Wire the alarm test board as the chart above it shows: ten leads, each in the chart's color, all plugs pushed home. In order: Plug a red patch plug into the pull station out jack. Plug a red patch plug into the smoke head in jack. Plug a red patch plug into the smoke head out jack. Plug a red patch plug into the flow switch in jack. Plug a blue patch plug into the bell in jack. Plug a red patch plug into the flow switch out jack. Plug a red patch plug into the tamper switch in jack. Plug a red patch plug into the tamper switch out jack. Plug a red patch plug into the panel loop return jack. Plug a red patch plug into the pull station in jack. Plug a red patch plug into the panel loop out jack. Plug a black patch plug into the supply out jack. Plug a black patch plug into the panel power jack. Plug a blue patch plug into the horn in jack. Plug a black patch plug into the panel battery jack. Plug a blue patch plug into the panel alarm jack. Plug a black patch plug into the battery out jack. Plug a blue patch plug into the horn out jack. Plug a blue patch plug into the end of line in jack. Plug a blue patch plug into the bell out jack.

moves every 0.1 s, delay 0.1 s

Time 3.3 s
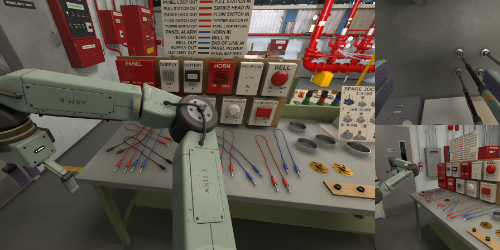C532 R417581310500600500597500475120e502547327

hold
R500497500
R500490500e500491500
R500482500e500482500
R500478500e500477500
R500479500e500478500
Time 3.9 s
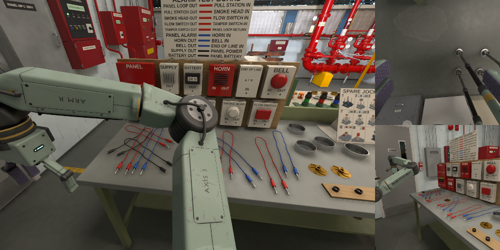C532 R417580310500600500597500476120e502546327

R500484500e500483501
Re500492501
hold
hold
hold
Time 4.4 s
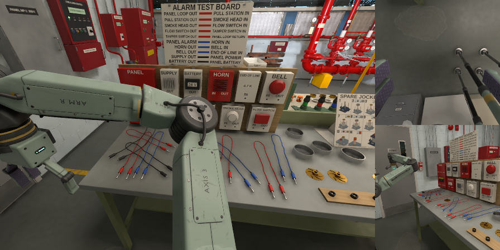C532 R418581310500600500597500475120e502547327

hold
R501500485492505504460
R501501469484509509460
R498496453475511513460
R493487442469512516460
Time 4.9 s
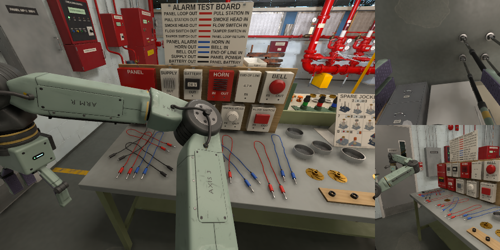C532 R418581302491599486594504467114e505550328

R489473435462514516460
R486459434458516515460
R485446442456514514460
R485435449455513514460
R486425461454513513460
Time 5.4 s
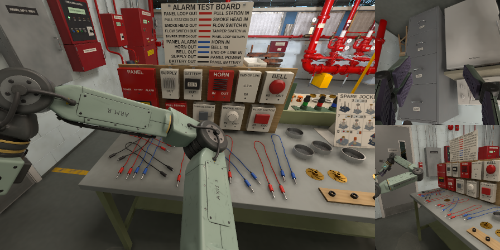C532 R410558268454557432581495442065e511570334

R489419473453514511460
R492419491453514509468
R495420507452515507500
R497425524451516505500
R498434537452516503500
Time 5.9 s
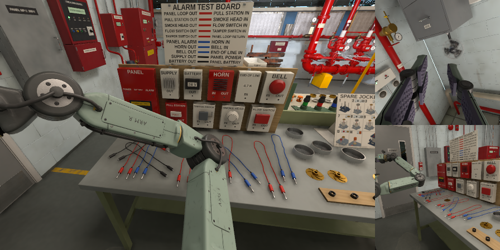C532 R406518265430487430567455442024e516580334

R498448551453517500500
R499461562453518497500
R501479570455518493500
R502495574456519490500
R505514576456520488500
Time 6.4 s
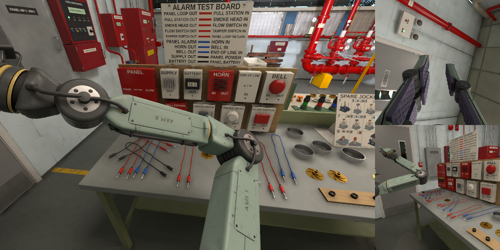C532 R406501296412456481548415477024e540566325

R508530577457520485500
R513547570459519482500
R516556559462517481500
R516552541470514483500
R514540525479509487500
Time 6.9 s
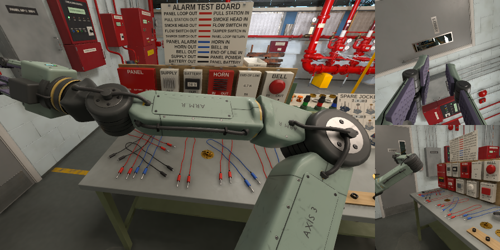C532 R412523328406487531522407528024e560539298

R511532515485506489500e504472466
R511530514486506489500e502482477
R511530513486505490500e502491486
R513531509486505490500e504495490
R515533506487504489500e505497490
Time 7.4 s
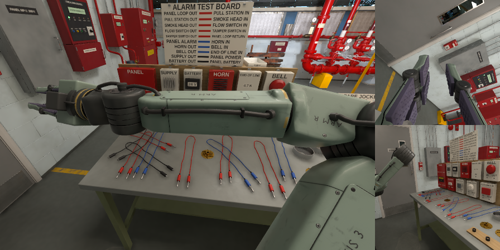C532 R418537335409510540511413549024e561532289

R515533503487504488500e505498492
R516533504487504488500e505507501
R523542501483504485500e511530518
R534556494478504479500e514555534
R544565486475503474500e511560534
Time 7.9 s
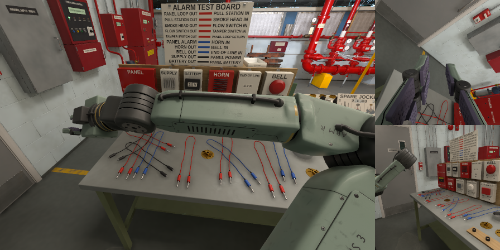C532 R430560336420546538495431573024e567543293

R552566479474501471500
R557559474476498470500
R562550470478495469500e509503491
R567543467480489469500e508503491
R571534468482481470500e508506493
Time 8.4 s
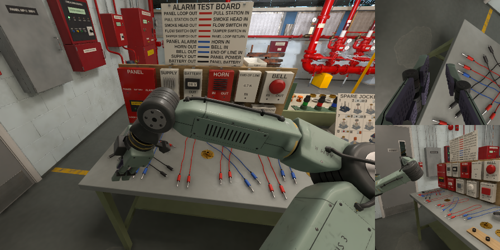C532 R457587323451587510468471590024e572555295

R563525475485471477500e505514501
R549518486490462487500e502516505
R535514495493457495500e497523514
R525513501495456499500e492524520
R520518503496456500500e491509515
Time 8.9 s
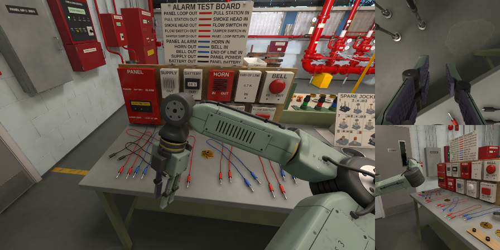C532 R483598314481594473417499556024e575564295

R519526504496457500500e492488506
R517533503496465500500e495487502
R512537502498477500500e497499503
R507530501499488500500e500503501
R503515501500495500500
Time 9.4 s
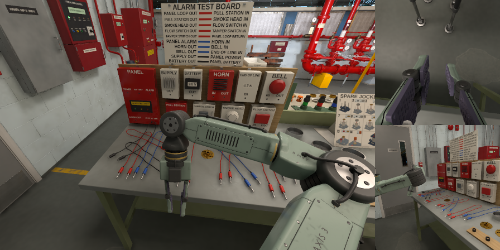C532 R492613315500592461400500499024e573564299

hold
hold
R500500500
B502502499
B510508496
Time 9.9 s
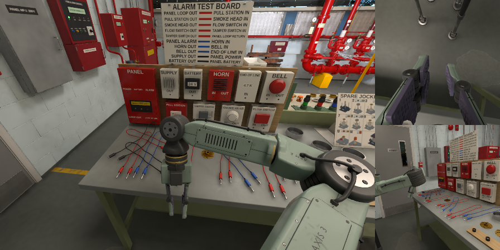C532 R492615315501592461400500497024e572565299

B520516491
B532524486
B540530482
B547535479
B550537477
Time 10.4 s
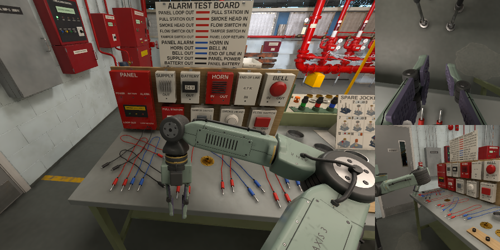C532 R492615315501592461400500497024e573565299

B551538477
B548537478
B543533481
B537528483
B528521487
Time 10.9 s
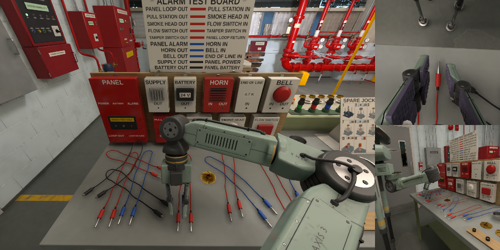C532 R492615315501592461400500497024e573565297

B518514492
hold
hold
hold
hold
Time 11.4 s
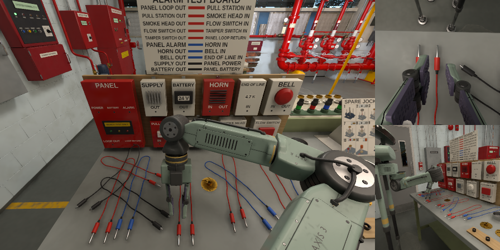C532 R492615315501592461400500497024e572565299

hold
hold
hold
R500514500
R499527500
R499533500e501515503
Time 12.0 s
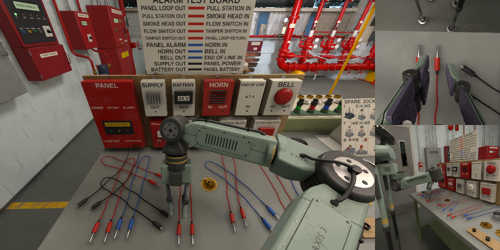C532 R492619315501592461400500497024e573568300

R500530500e501513502
R500519500e501508501
hold
R500500500
hold
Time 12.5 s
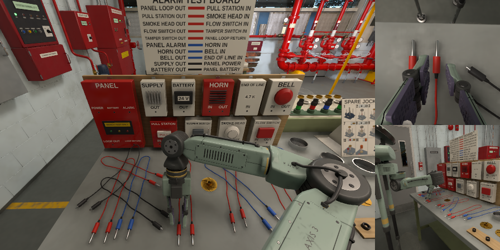C532 R492629315501592461400500497024e573572300

hold
hold
R501509499500501500500
R502518498499502500500
R502522498
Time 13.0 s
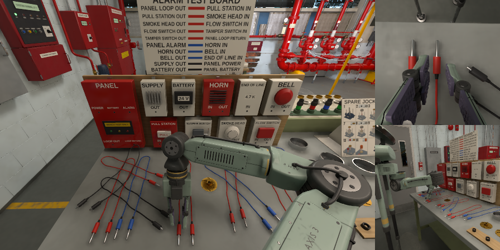C532 R492631315501592461400500498024e573572300

R501519499
R500512500e499503501
R499506500
R500505500501500500476
hold
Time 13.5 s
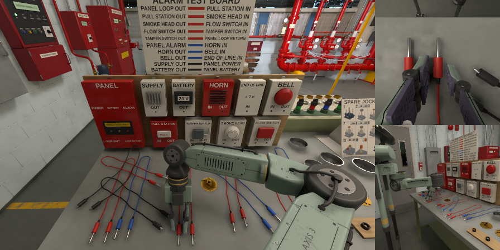C532 R493637314501592460400500499024e574576301

hold
hold
R497504500
hold
hold
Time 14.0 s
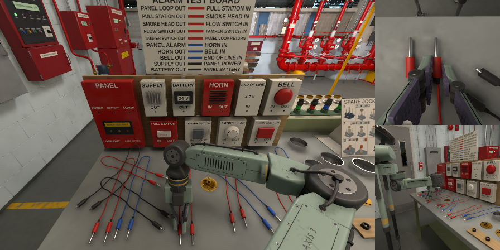C532 R493637314502592461400501499013e574575300

hold
R498491498
R498477497499501501500
R498460500500508500500e502479493
R498450504500517500500e505472487
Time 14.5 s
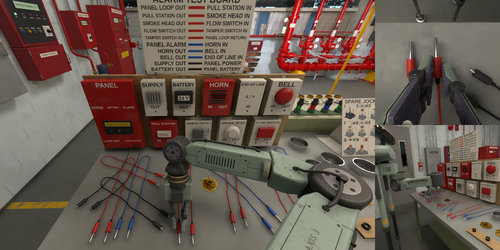C532 R492628314499592461400500503013e574571298

R497455509500529500500e509473480
R496466514499540501500e511477475
R495477518499546501500e511480473
R495483520500547500500e510480472
R494487522501548500500e508480473
